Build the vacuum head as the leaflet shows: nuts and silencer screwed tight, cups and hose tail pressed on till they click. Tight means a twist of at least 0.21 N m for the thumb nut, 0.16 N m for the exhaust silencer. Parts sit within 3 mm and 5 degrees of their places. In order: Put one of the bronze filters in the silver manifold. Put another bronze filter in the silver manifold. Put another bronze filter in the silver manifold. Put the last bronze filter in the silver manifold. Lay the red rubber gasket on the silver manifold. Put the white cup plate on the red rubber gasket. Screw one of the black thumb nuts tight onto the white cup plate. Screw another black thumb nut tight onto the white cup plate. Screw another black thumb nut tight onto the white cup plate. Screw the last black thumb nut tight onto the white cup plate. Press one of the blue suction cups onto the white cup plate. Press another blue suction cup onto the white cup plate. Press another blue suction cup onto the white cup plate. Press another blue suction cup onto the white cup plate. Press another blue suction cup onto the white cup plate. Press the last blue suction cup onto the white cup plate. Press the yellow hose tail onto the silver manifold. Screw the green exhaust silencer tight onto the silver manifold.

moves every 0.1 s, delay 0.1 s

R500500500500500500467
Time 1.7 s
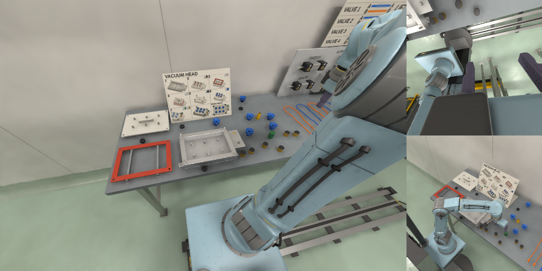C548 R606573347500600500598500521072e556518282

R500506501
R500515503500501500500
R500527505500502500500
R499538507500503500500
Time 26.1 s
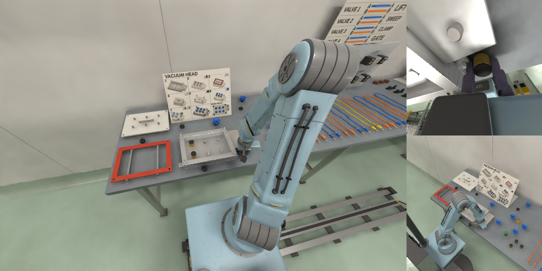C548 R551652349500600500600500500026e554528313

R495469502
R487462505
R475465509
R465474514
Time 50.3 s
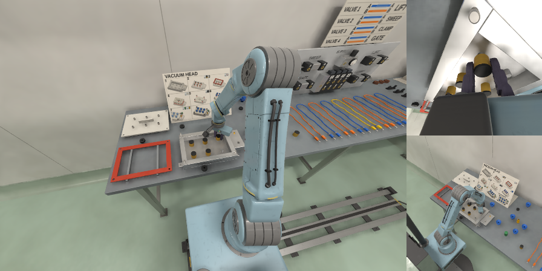C548 R521648375500600500586500449027e538534325

R500507500
R500507500
R500505500
R500503500
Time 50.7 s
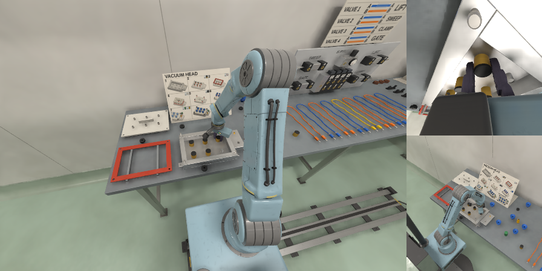C548 R521650375500600500586500449027e537535327

hold
hold
R500502500500500500515
R500502500500500500506
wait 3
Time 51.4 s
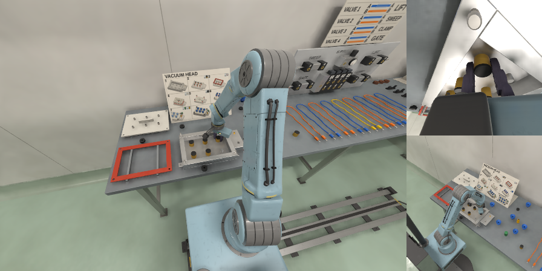C548 R521650375500600500586500448027e537535327

hold
hold
hold
R500499500
R499499501
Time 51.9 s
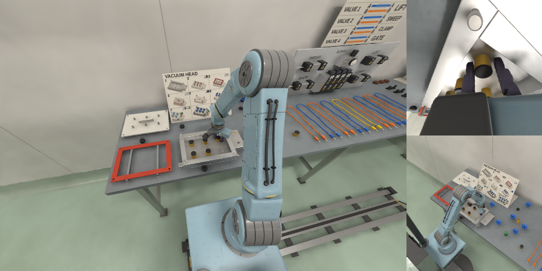C548 R521651375500600500586500448033e537536327

R498493501
R499484501e505493491
R507474501
R520469502
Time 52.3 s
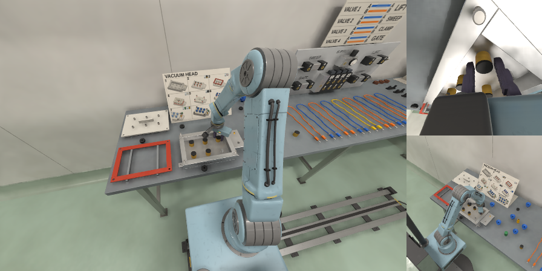C548 R520647375500600500586500449033e538534325

R533472503
R545483505
R552493507
R554498506
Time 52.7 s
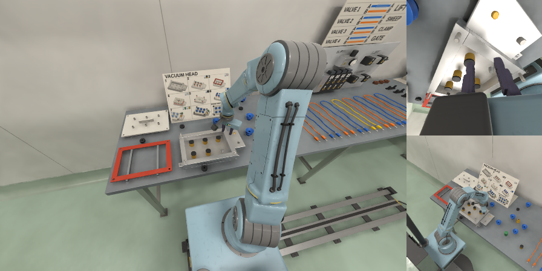C548 R537636377500600500586500448033e548530318

R554500505
R553501506
R553501506
R553500506
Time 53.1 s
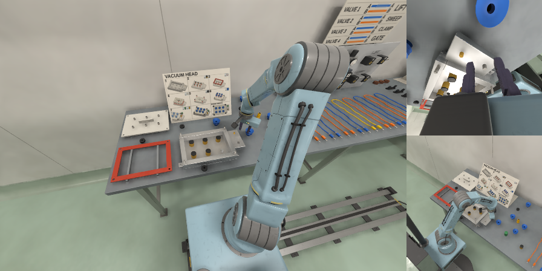C548 R558636379500600500586500448033e555531318

R553500506500500500506e527508503
R552500505e528509503
R553501505e526511503
R553501506e525512504
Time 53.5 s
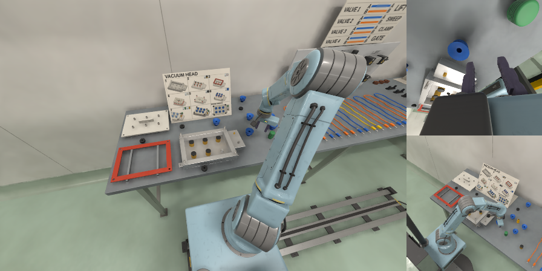C548 R581636382499600500586500449039e567534319

R553500506500500499500e526513505
R553500506
R554501506
R553501506
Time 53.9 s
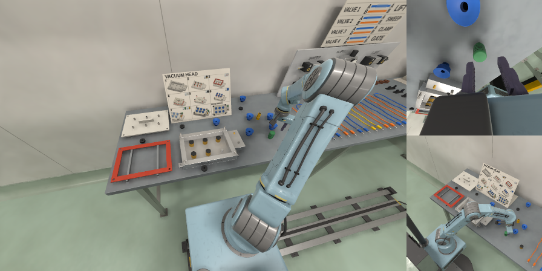C548 R607636385500600500586500449039e581542322

R554501505
R552504505
R546509505
R538515504
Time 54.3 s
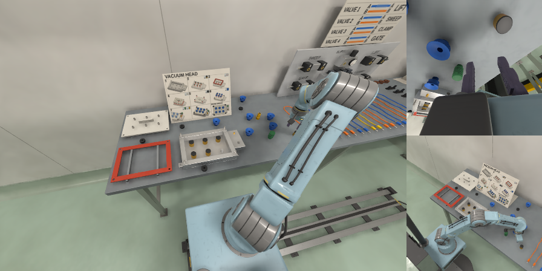C548 R630638387500600500586500449039e593553326

R524517503
R511515502
R502510500
R500505500
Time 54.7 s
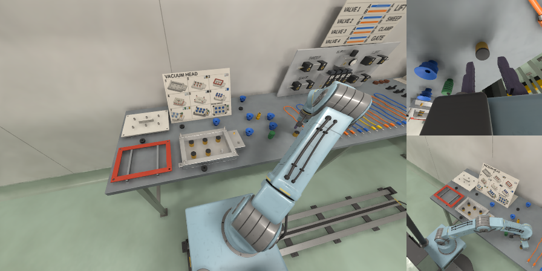C548 R639644388500600500586500449039e597558328

R500503500
hold
hold
hold
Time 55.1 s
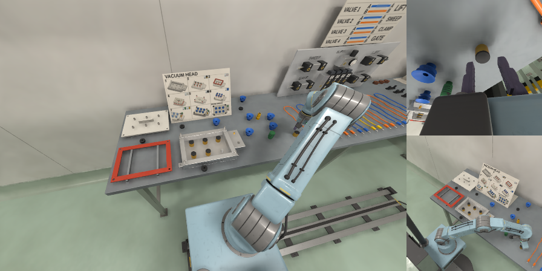C548 R639645388500600500586500449039e597559328

R499511500
R500520500
R500521500
R500513500
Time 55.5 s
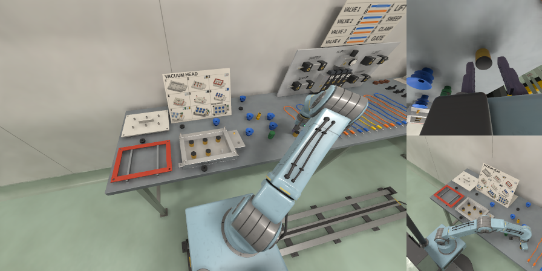C548 R639652388500600500586500449039e598562329

R501507500
hold
R501501499
R500500499500500500481
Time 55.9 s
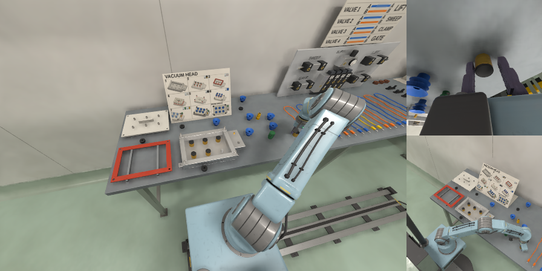C548 R640654388500600500586500449039e599562330

R501500500
hold
hold
hold
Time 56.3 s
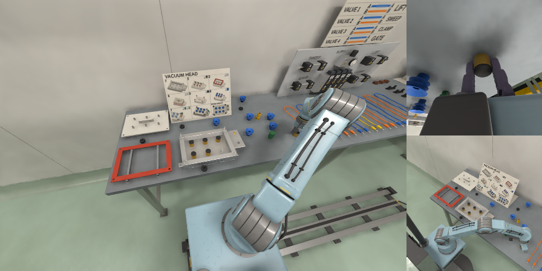C548 R640654388500600500586500449027e599563330

hold
R500500500500500500490
hold
hold
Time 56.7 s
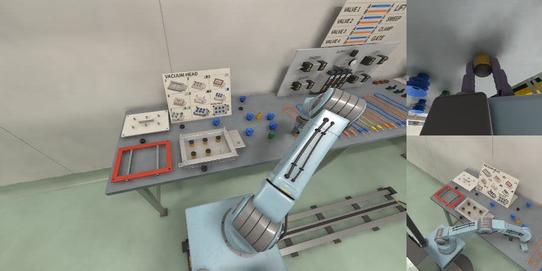C548 R640654388500600500586500449027e599563330

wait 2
R499490500
R497479499
R487471496
R475469493e484472485
